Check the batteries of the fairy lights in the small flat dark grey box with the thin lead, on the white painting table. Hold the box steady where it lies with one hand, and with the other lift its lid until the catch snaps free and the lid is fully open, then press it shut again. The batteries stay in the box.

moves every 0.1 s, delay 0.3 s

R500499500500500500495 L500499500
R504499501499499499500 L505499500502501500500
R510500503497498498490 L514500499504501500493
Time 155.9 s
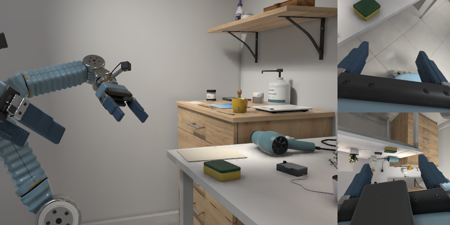C507 R449526385554561557420517557094e346524336 L476533483560560446444483419094e383522466

R520501505494496496500 L528501497508502499500
R530502507492494494488 L542501496512503499495
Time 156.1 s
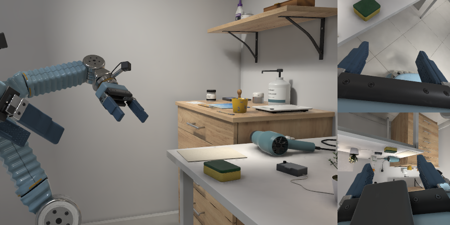C507 R449526385554561557420518557089e347524336 L477533483559560447444484419094e383521467

R537502508490492492500 L552501495515505499500
R541503509489491491488 L558501494517506498495
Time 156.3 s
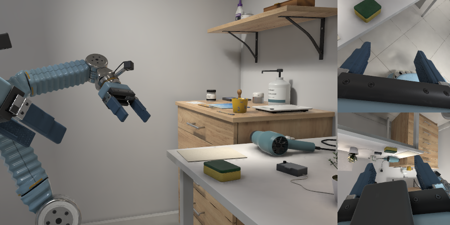C507 R453527386554562557419521555079e349522337 L481533483559562449443488419087e386520467

R542503509488491490500 L560502494517506498500
R542503509488491490489 L560501493517505498494
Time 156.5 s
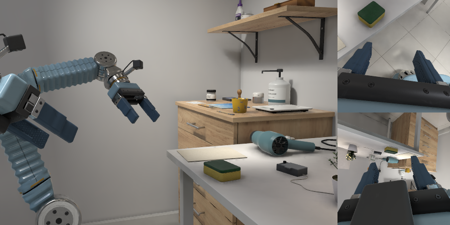C507 R459527387554563555418528549067e355519339 L491534482558567453440495420082e392517469

R542503509488491490500 L560501494517505498500
R542505509488491491488 L559501494517505497495
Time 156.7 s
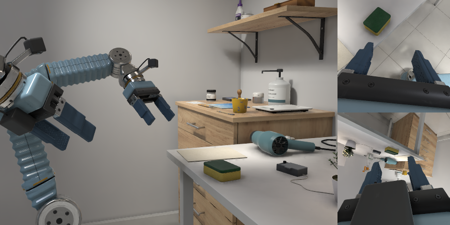C507 R467528389555564554417537541055e361517342 L502534481556572458437505423077e400514471

R542505509488491491500 L559502494518505497500
R542506509488491490489 L560503494518505497495
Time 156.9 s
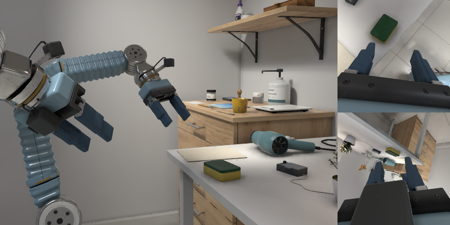C507 R476529391556565552417545533044e368514345 L514535480555576465434514426071e409512473

R541507509489491490500 L560504494518505497500
R540509509489491490500 L560504494517505497500
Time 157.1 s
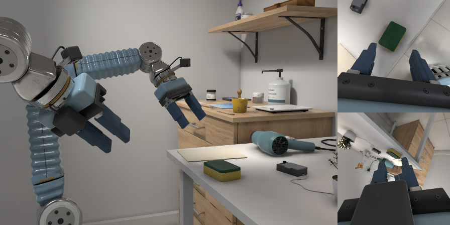C507 R484530392556566550418552524032e375513348 L525536479555579472432523431066e418511475

R540510509488491490500 L560505494517505497500
R540511509488491490500 L559507495517505497500
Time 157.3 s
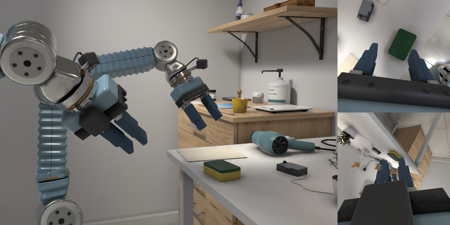C507 R492532394557566549420559514020e382512351 L537537478555581479429531437061e428511478

R539512509488491490500 L559509496518505497500
R538514509489491491497 L559511496518505497500
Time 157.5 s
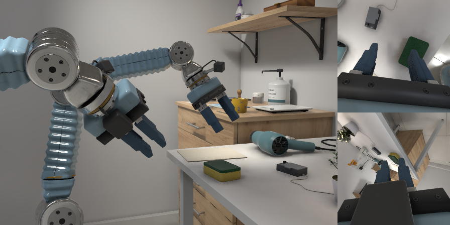C507 R500534396559566547424565505020e388512354 L548538477555582486428539443061e439513482

R536517510489491491500 L558514496518505497500
R536520510488491490500 L557518496518505498500
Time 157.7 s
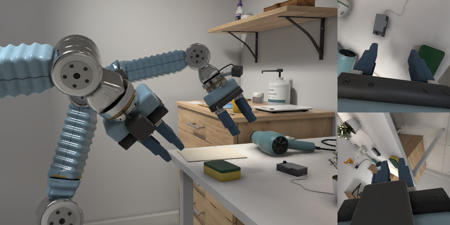C507 R508537398560566546428569494020e395512357 L560540476556583494426546451061e451517485

R531520510489492491500 L551520497517505498500
R526519509490493492500 L544521499515504498500
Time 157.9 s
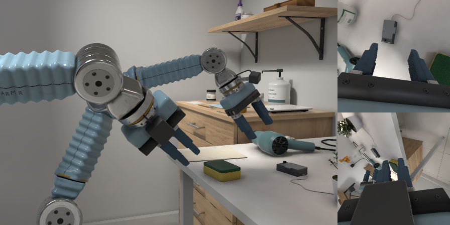C507 R515540400561566544433572485017e402513359 L571543475556583501425552459061e463522487

R519516507492494493500 L533518500512503497500
R513512505494496495500 L523515500509503498500
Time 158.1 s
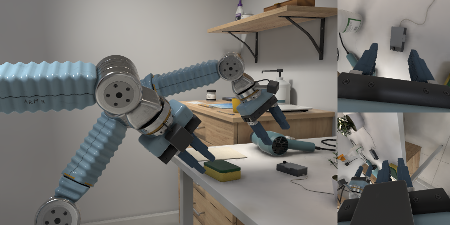C507 R522545402562565543438575475017e407515361 L581548475557582508424556468061e474528485

R507507503497498497500 L512508501506502498500
R502502501499499498500 L505503501
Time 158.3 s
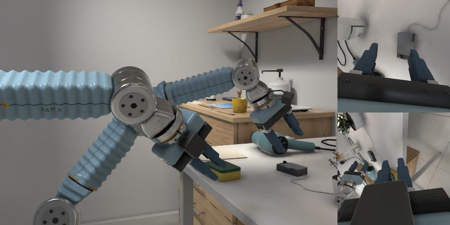C507 R526548404563565542443576468017e411516362 L588552475558580513424559474061e480532482

hold
hold
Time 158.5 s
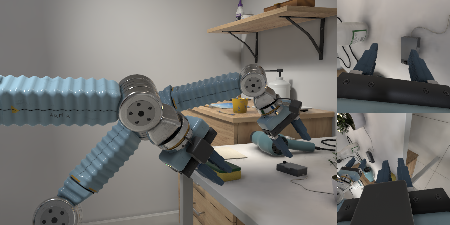C507 R528550404564565541445576465017e412516363 L592555475559579516424561478061e483533481

hold
hold
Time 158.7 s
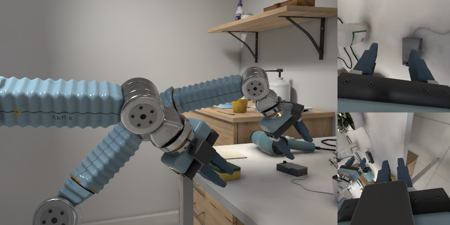C507 R528550404564564541446577465017e412516363 L592555475559579517424562479061e483533481

hold
L498497500
R498497500 L498496500
hold
L498497499
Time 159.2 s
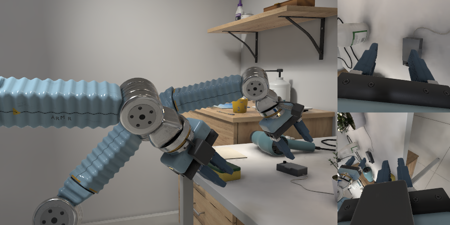C507 R528550404564564541446577465017e412516363 L592555475559579517424562479061e482533481

R499498499
hold
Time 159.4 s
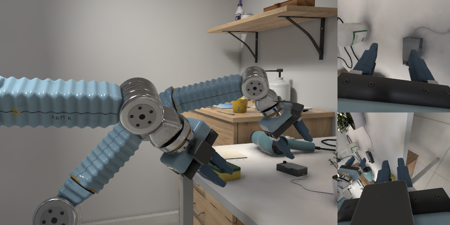C507 R528550404564564541446577465017e412516363 L592554475559579517424562479061e482533481

L499498500
L502504503
L505510507
L506515509500499500500
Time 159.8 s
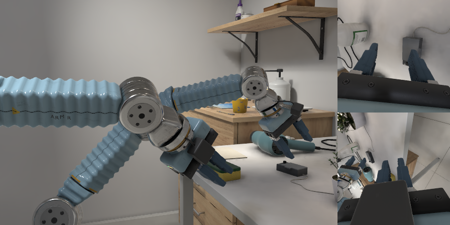C507 R528550404564564541446577465017e412516363 L592554475559579517424562479061e482533481

L504515507
L501511504
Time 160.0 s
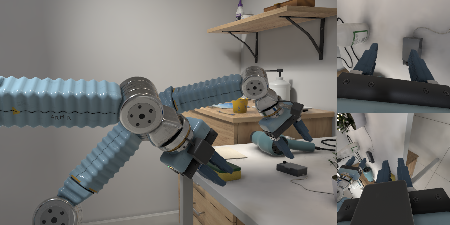C507 R528550404564564541446577465017e412516363 L592555476559579517424562479061e483533482

L499507501
L496504498500500501500
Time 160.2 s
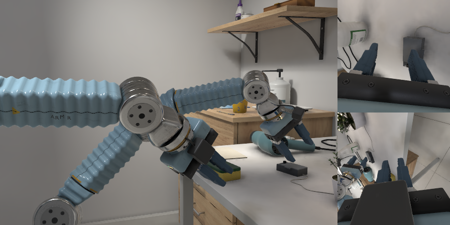C507 R528550404564564541446577465017e412516363 L594559478559579517424561478061e483534483

L493504493
L486504485500500503500
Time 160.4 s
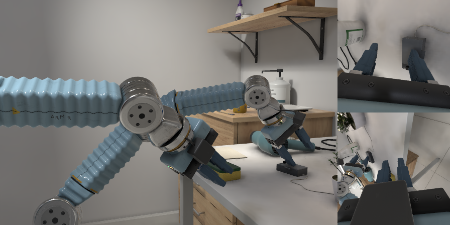C507 R528550404564564541446577465017e412516363 L594561478559579517424562478061e483534483

L480504477499500504500
L475504471498500505500
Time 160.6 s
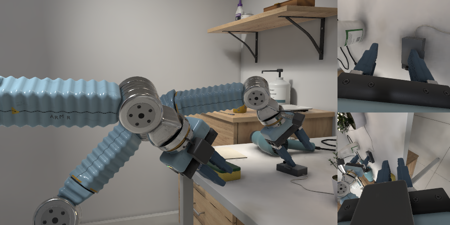C507 R528550404564564541446577465017e412516363 L594561478559579517424562478060e482533483

L472504466498500506500
L470504463498500506500e490492497
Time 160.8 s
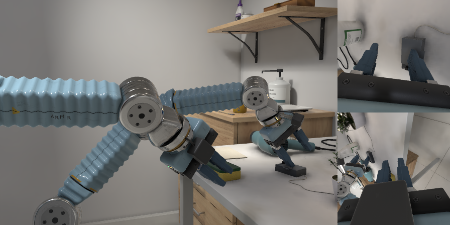C507 R528550404564564541446577465017e412516363 L591561475558579517424561478060e480531483

L468504462499500506500
L468504463499500506500
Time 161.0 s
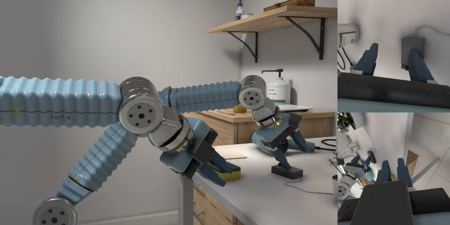C507 R528550404564564541446577465017e412516363 L586561469556581516422558477060e478529482

L469504462498501506500
L469505463498501506500
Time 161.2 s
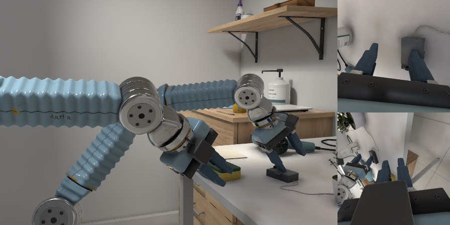C507 R528550404564564541446577465017e412516363 L581561462553583515420555477060e476528481

L470505465498500506500
L473504468499500505500
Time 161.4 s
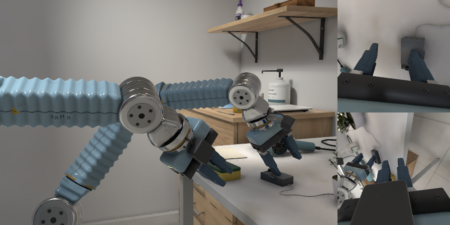C507 R528550404564564541446577465017e412516363 L575562456550585515418552477060e474526480

L477504473499500504500
L483504479499500503500
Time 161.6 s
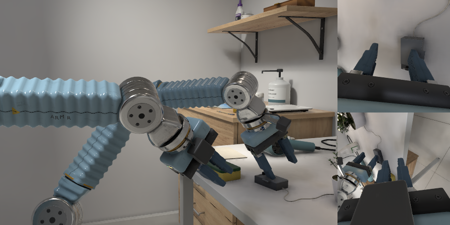C507 R528550404564564541446577465017e412516363 L570562449547587513416549476060e472525479

L487504485499500503500
L492503491
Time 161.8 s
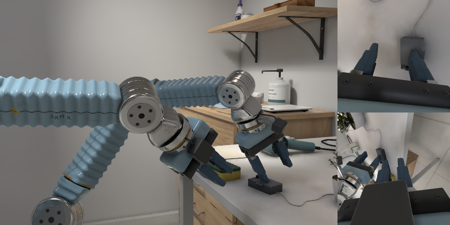C507 R528550404564564541446577465017e412516363 L566562444545588513415547476060e472524478

hold
hold
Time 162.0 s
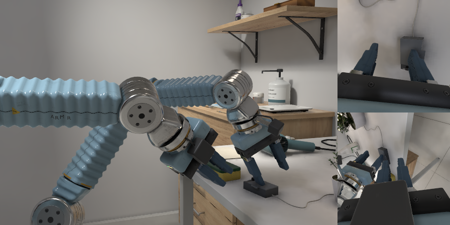C507 R528550404564564541446577465017e412516363 L562562440543589512414545476060e471523477

hold
L498499499496500500500
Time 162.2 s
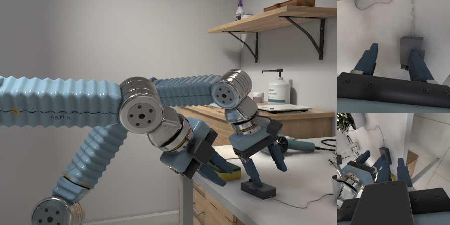C507 R528550404564564541446577465017e412516363 L561563438542590512413544476060e471523476

L497496499492499501500
L494493502486498502500
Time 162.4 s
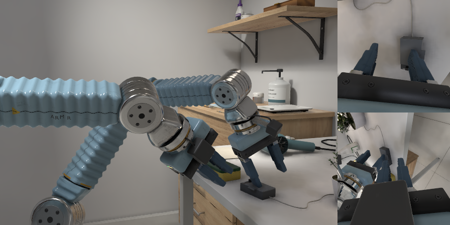C507 R528550404564564541446577465017e412516363 L561563438542590512413544476060e471523476

L490491505483498503500
L487491508481498503500
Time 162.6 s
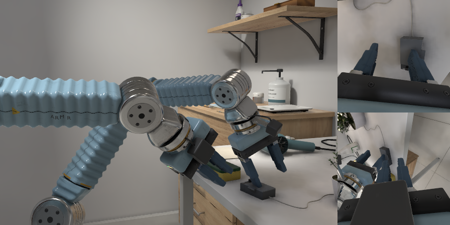C507 R528550404564564541446577465017e412516363 L560562438542590509413543474061e470523477

R499499501 L486494508480499503500
R501501504 L486497509480498503500
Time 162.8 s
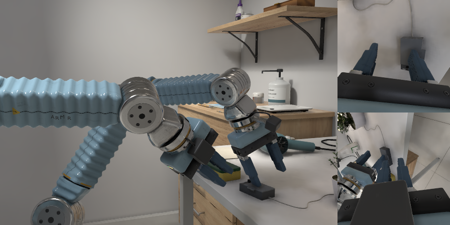C507 R528550404564564541446577465017e412516363 L560562439540592501413538469061e468522480

R504504508 L486499509480498503500
R508509514 L486501509480498503500
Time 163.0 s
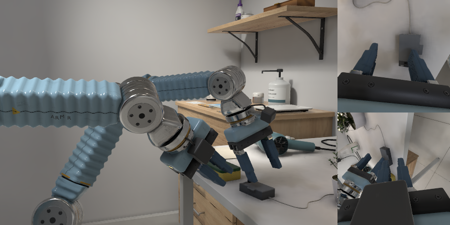C507 R528550404564564541446577465017e412516363 L557560440538592490413532464061e463520482

R512512519 L486503508480499503500
R514514523 L487505508480498503500
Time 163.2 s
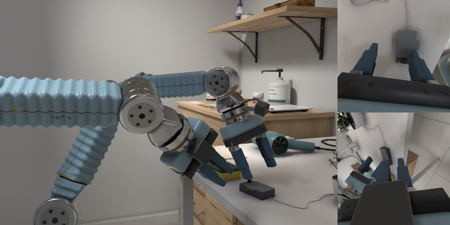C507 R529551405564564541446577465017e413517364 L555560442537591479413526459061e458519484

R516514524 L489506507480498503500
R516515524 L492506505482498503500
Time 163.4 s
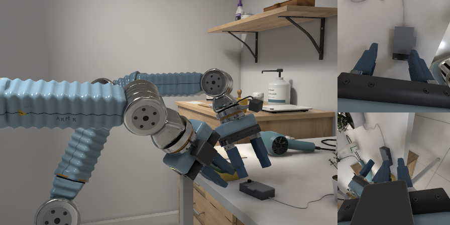C507 R530553408564564541446577465017e416518366 L552561444535588467413518455061e453517485

R517515525 L495507502485499502500
R517514525 L498510497
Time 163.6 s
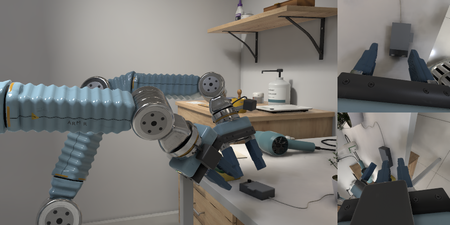C507 R533556413564564541446576465017e419519369 L550562445534583456413511452061e450516485

R517513525 L500513495497500501500
R516511522 L501510495
